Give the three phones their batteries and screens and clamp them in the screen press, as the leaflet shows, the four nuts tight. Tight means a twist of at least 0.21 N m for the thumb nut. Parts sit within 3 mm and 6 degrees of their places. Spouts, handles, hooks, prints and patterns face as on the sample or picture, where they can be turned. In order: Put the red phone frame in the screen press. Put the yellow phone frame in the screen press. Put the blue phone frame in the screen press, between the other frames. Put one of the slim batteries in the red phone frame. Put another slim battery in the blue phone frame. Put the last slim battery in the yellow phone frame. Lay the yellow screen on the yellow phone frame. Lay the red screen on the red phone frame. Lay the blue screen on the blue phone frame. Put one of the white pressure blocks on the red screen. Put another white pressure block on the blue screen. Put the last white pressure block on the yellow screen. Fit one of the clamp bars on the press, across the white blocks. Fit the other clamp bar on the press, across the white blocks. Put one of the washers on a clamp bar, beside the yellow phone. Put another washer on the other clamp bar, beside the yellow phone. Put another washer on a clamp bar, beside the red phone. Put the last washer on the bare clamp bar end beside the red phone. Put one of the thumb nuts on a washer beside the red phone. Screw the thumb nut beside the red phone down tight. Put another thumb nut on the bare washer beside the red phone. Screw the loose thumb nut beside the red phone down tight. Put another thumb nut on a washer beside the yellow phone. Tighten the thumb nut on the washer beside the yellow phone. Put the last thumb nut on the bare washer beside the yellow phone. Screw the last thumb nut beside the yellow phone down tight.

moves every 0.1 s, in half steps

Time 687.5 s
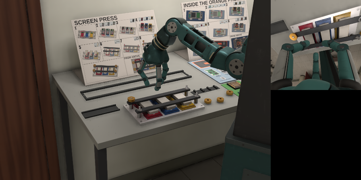C527 R521653559500600500595500469042t500471653i525515653m475515652e586610511

R596516526500492500500
R604516529500492500500
R606516530500494500500
R604518529499496498500
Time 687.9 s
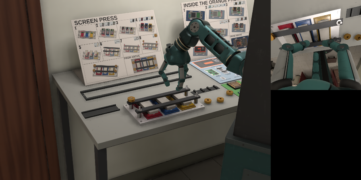C527 R542656565499600500596501474042t500471653i525515653m475515652e597614508

R603520527
R603524527499498498500
R600532526
R594540526
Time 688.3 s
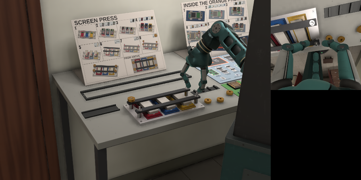C527 R564661571500600500597500475042t500471653i525515653m475515652e605616506

R575550520
R550556514
R524546507
R507530502
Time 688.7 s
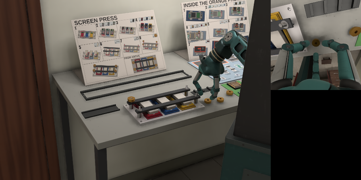C527 R576671574500600500597500475042t500471653i525515653m475515652e609616506

hold
R500504500
hold
hold
hold
